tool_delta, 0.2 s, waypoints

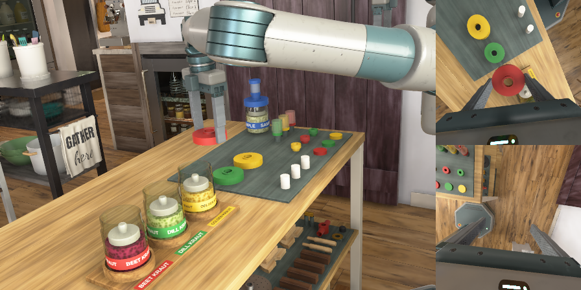R 564 255 1620, 0 100 0, 53 0 85, 128. L -56 355 1082, 0 100 1, 58 1 -82, 87. Base. Camera 532, -3 34 94, 100 10 0

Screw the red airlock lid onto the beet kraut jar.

R500500500500500500500 L427535499499499460490 B500500500
